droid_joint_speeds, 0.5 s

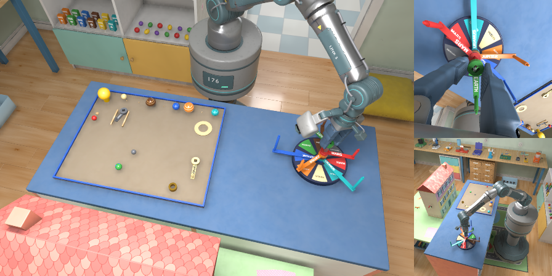R joints -45 47 72 -7 63 -162, 519 447 138, 4 -11 -99, 50 -86 11, 30. Torso joints 120. Base. Camera 1154 190 1009, -54 -14 -83, -22 97 -1

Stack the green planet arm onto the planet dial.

[0.00, 0.08, 0.04, -0.01, -0.12, 0.01, 0.78, 0.000, 0.000, 0.000, 0.000]
